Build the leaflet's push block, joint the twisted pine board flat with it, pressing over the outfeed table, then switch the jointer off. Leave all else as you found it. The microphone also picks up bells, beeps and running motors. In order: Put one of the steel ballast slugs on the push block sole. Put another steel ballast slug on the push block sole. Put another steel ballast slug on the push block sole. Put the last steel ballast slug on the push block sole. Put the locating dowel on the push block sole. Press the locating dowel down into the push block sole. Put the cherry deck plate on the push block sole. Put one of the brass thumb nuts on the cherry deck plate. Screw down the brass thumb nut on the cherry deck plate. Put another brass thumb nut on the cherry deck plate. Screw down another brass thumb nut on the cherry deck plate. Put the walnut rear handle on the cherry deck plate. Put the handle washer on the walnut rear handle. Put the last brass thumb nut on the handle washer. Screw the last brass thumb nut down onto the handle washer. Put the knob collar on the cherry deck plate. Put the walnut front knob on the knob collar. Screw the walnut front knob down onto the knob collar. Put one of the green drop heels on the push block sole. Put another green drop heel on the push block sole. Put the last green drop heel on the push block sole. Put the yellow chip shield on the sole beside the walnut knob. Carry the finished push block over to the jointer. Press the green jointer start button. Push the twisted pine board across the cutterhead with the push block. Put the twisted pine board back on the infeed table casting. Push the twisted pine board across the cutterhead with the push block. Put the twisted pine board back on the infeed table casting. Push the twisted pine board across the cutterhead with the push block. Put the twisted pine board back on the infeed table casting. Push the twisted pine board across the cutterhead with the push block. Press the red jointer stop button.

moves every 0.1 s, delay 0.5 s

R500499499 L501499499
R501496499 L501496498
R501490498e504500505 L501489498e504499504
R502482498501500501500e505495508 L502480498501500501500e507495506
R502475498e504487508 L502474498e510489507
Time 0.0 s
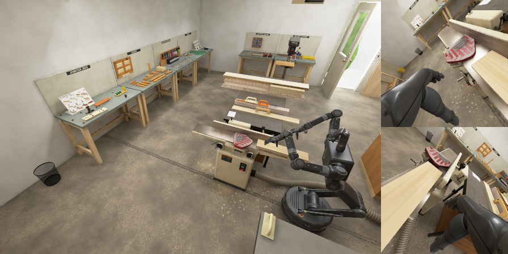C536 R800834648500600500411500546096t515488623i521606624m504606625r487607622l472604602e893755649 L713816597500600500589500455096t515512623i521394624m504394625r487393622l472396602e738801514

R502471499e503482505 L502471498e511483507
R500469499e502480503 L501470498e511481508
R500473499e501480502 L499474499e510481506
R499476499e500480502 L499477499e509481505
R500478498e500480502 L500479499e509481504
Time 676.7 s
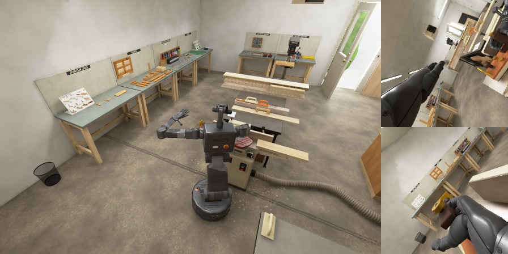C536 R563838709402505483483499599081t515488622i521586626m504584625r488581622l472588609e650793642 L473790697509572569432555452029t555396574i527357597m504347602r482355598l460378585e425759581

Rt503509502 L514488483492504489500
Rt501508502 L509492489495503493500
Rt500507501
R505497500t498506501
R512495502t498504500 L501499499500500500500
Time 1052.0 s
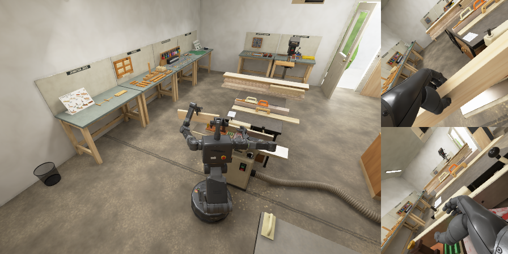C536 R648821680441513580580500560057t515511625i521583625m504583625r487584622l473585609e697796568 L521793720504599510460511409023t514471624i526432625m505433625r488433620l473433609e478804650

R540489478498503499500 L505494497e500495500
R530492483499502499500 Lt501456475i505529488m501510496l499498500e500498500
R516495490
Lt497458476i505531487r500502500
R500498499 Lt496458476l500501500
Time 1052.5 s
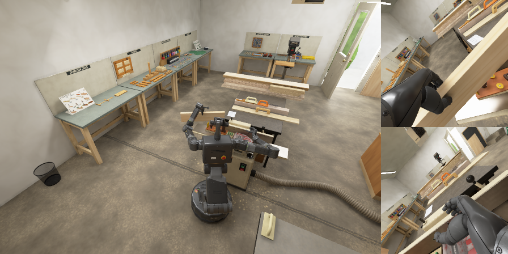C536 R674816666445517582583500556057t515511625i521583625m504583625r487584622l473585609e689789541 L535790718504599513472514405022t519470624i515432624m504433624r488438619l473435609e486803653

hold
hold
hold
Lt499457475l500499500
R498498498 L499494497
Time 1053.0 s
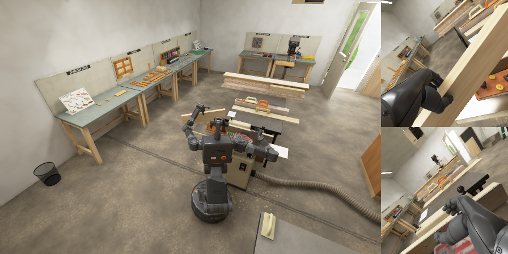C536 R685814661447519583584500554057t515511625i521583625m504583625r487584622l473585609e684791532 L536790717504599513473513405022t521469623i517431625m504434624r488437619l472433609e486802653

R497497498
Lt498457475l500501500
R499498498
hold
hold
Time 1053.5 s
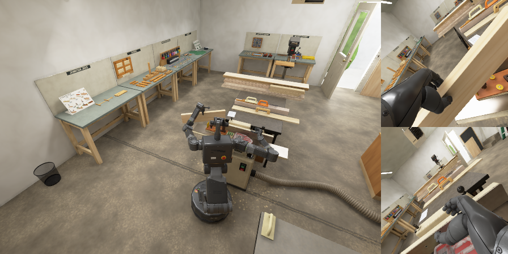C536 R685814661447519583584500554057t515511625i521583625m504583625r487584622l473585609e684791532 L536790717504599513473513405022t519469623i517431625m504433624r487437620l472434609e486802653

Lt498457476l500499500
hold
hold
hold
hold
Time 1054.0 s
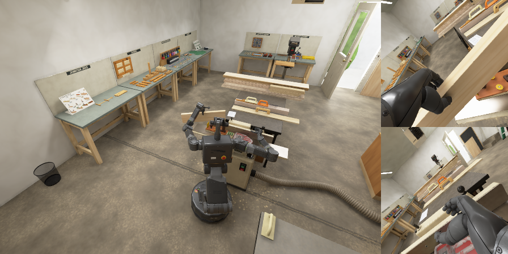C536 R684814661447519583584500554057t515511625i521583625m504583625r487584622l473585609e684791532 L536790717504599513473513405023t517469623i517431625m504433624r487435620l472434609e486802653

hold
Lt502455475i503529488l499502500 B500499499
B498495498
B496489495
Li504529487l499498500 B494482492
